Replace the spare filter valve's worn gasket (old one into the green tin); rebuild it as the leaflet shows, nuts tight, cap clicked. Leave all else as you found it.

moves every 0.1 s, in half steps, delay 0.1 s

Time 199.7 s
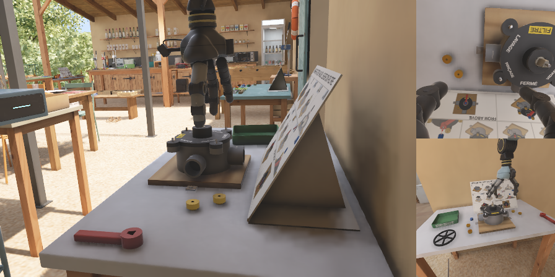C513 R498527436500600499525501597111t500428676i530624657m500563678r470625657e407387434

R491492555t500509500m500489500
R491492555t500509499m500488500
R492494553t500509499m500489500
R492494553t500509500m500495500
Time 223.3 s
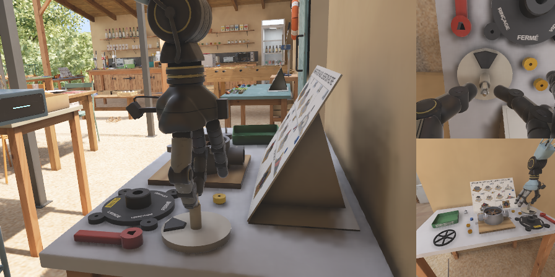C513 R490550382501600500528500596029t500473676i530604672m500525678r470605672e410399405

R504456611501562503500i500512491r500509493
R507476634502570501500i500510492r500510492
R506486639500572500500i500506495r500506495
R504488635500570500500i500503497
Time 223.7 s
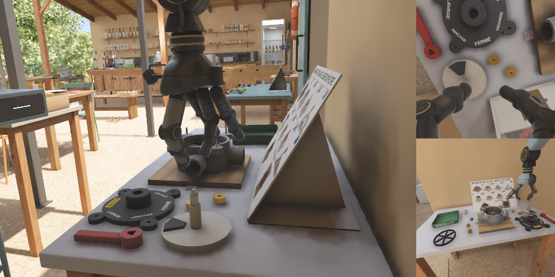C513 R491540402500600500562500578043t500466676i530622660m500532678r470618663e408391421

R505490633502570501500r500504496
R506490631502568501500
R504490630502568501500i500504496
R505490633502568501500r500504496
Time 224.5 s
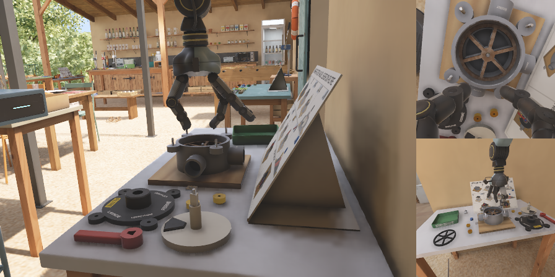C513 R494536454500600500600500492044t500466676i530622660m500532678r470620661e409388457

R502506532501518498500
Rr500503497
Rr500503497
R500500500502498501500r500503497
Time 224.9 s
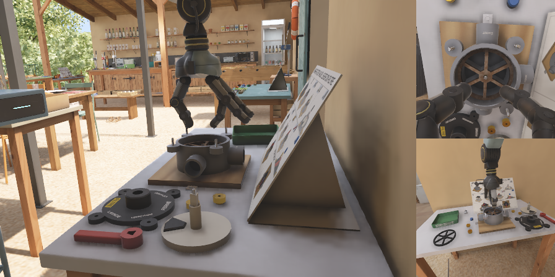C513 R494538463500600500597499475044t500466676i530622660m500532678r470618663e410389464

Rr500503497
R498500499
hold
hold
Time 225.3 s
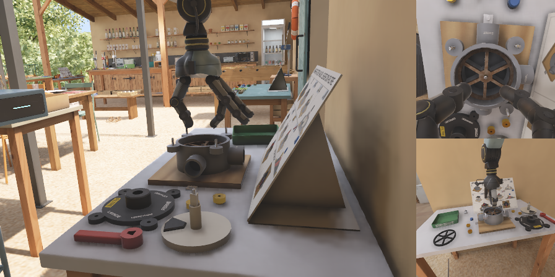C513 R494538463500600500597500475044t500466676i530622660m500532678r470616664e410389463

R500520500
R502546501r500506495
R502564501
R500564500
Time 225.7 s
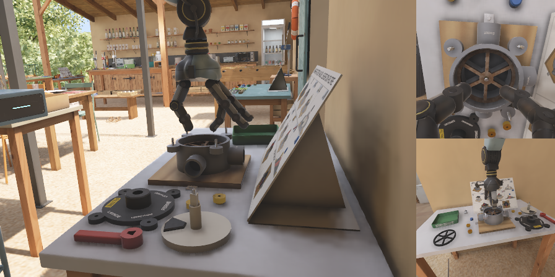C513 R494542463500600500597500475044t500466676i530622660m500532678r470616664e412391464

R498550499r500505496
R498538499r500505496
R501522498r500505496
Rr500504496
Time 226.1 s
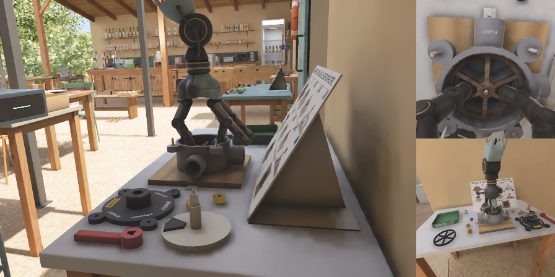C513 R494553463500600500597500475044t500466676i530622660m500532678r470621661e418396464

hold
Rr500503497
Rr500505496
Rt500502500i500503497m500498500r500504497
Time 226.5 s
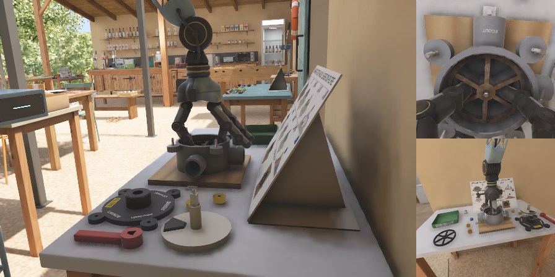C513 R494554463500600500597500475044t500466676i530622660m500532678r470621660e419396464

Rt500506500m500495500
Rt500509500m500491500
Rt500507500m500493500
Rt500502499i500503498m500496499r500499500
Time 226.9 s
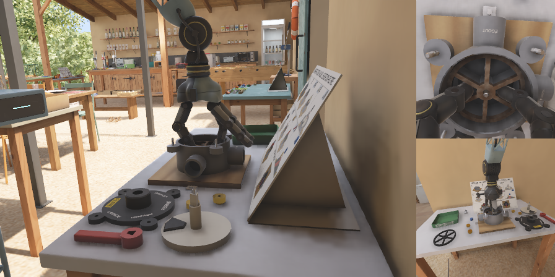C513 R494554463500600500597500475036t500470676i530621660m500529678r470624658e419396464

Rt500503498i500498501m500494497r500496504
R500496500i500494505r500493506
R500480500t500506499i500492506m500491498r500492506
R500458500i500492506r500492506
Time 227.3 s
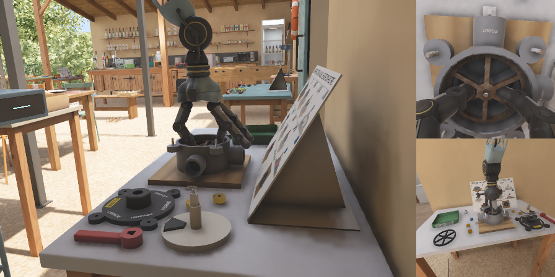C513 R494554463500600500597500475032t500471675i530620661m500526677r470619662e419396464

R499434502i500492506m500493499r500494505
R508422514500498500500i500492505r500494504
R528424547500496500500i500492505r500496502
R547444581499496502500t500506498i500495503m500491497r500499501
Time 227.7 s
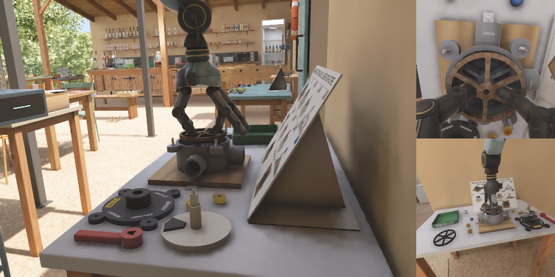C513 R495542464500600500597500476031t500472676i530610669m500526678r470611668e412391464

R561476606499496502500t500507498i500494503m500489497r500503498
R566500613499494502500t500509498m500487496
R567514614500494500500t500510497i500495503m500485495
R569516615501494498500t500508498i500495502m500487496r500502499
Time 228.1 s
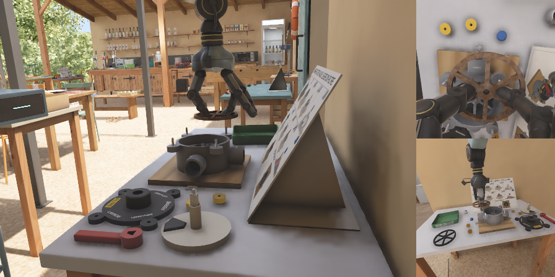C513 R506536483499600500598500479030t500472676i530602673m500526678r470606672e415395472

R566516616501496498500t500509497m500485495
R567514614501496498500t500510497i500497501m500484495
R567516614501494498500t500511496i500497501m500483494
R567516614501494498500
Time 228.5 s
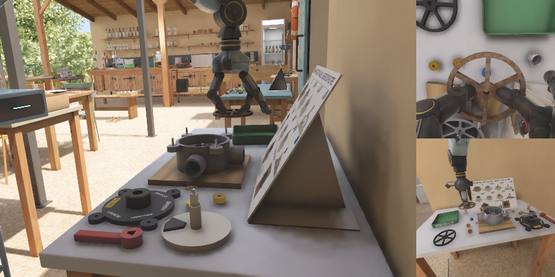C513 R520539506499600499598501482030t500473675i530597675m500525678r470607671e425408483

R568516612501494498500
R567518611t500510497m500483495
R562526604501496498500
R555536595501496498500t500511497
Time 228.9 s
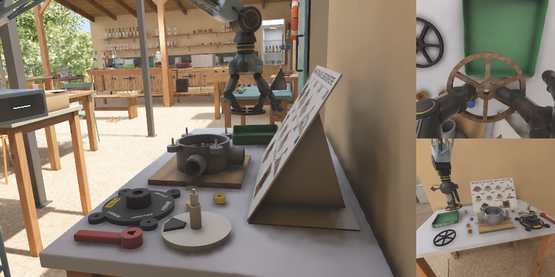C513 R534542528499600499599501486029t500473675i530595676m500525678r470608671e434426494

R543552572501494498500m500482494
R530566551
R515550525
R507522509
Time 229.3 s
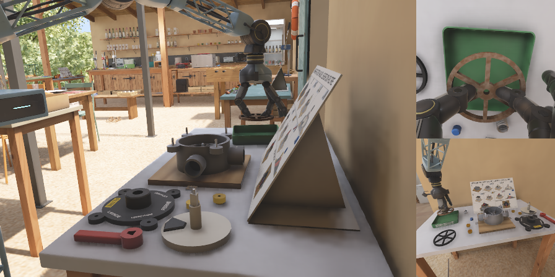C513 R543552544499600499599501489029t500473675i530595676m500525678r470608671e442448502

R501500498
Rt500507498m500488496
R498500499501500498500t500504499m500492498
Ri500501500r500501499
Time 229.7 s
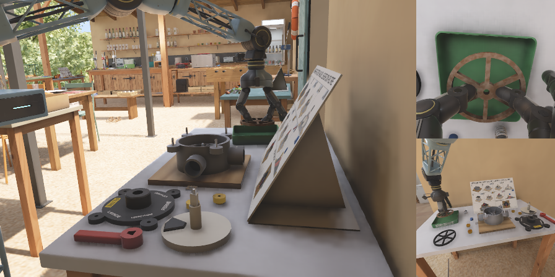C513 R544555545499600500599500489029t500473675i530595676m500525678r470608671e442451502

Rt500505499i500502499
hold
R503502499i500502499r500498501
R507508500
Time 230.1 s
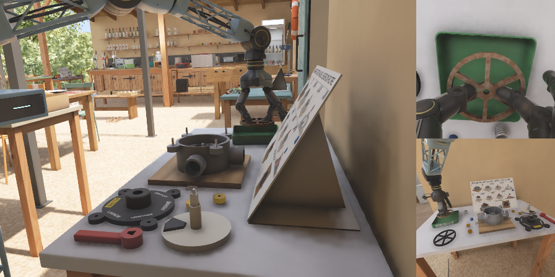C513 R544555545500600500599500489030t500472676i530596675m500526678r470608670e442450502

R509520501r500496502
R506534501
R502538501r500496502
R500538500r500496502
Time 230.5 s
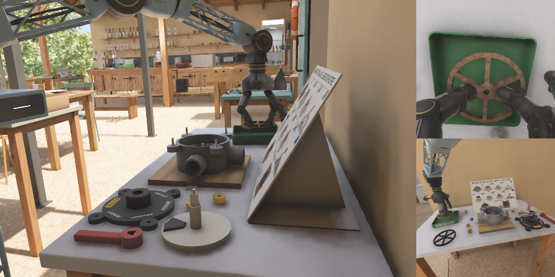C513 R545558545500600500599500489030t500472676i530597675m500526678r470604672e443454502

R500532500
R500524500r500497502
R498514499
R500506500
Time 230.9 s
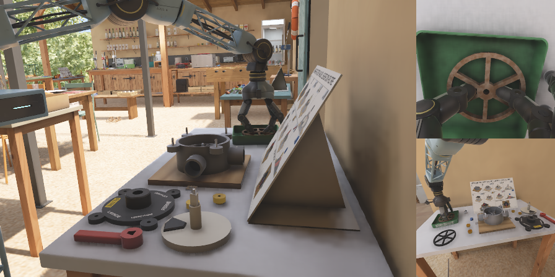C513 R545565545500600500599500489030t500472676i530597675m500526678r470601674e444458503

R500500500
Rr500501499
hold
hold
Rr500498500
